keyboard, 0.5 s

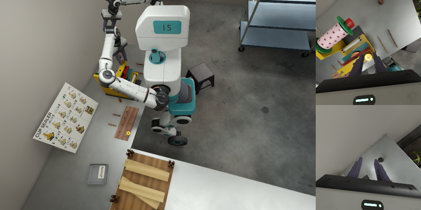R -464 898 1124, -50 86 4, 78 44 45, 46. L -336 952 851, -1 100 0, 66 1 75, 37. Base. Camera 1209, -8 89 46, 100 9 0

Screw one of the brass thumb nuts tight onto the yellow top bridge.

L> i1 q60
